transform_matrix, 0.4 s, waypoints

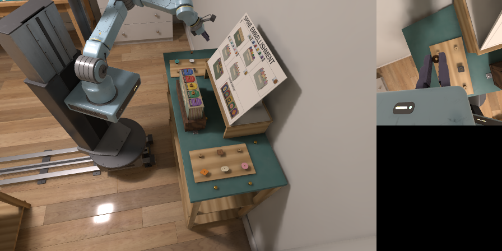R 521 404 990, 61 20 -77, 31 -95 0, 14. Base. Camera 708 -609 1670, -14 54 -83, 95 30 4
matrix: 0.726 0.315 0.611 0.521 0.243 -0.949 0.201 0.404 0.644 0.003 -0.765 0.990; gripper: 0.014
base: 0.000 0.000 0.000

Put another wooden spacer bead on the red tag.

matrix: 0.726 0.313 0.613 0.512 0.241 -0.950 0.199 0.263 0.644 0.004 -0.765 1.018; gripper: 0.010
